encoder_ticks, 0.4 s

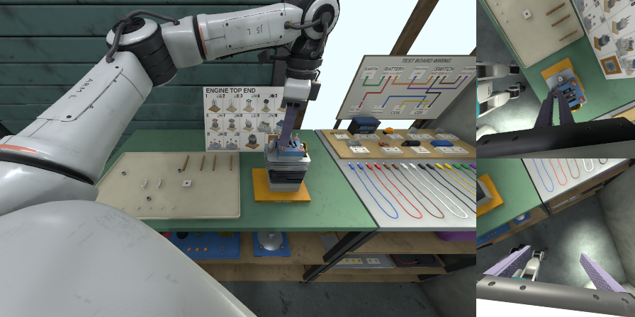R joints -28 129 46 102 -54 93 -142, 405 -302 299, 0 0 -100, 0 -100 0, 128. L joints 111 26 -96 76 -72 98 155, 522 145 245, 0 0 -100, 97 25 0, 12. Torso joints 390. Base. Head 34 42. Camera 139 47 506, 62 42 -67, 56 -83 0
1734,3518,2571,3213,1432,3103,429,128,3313,2345,957,2914,1226,3165,3806,12,390,0,0,2048,2435,2525

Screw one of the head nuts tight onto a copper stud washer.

1734,3518,2571,3213,1432,3103,429,128,3308,2348,954,2919,1223,3158,3809,0,390,0,0,2048,2435,2525
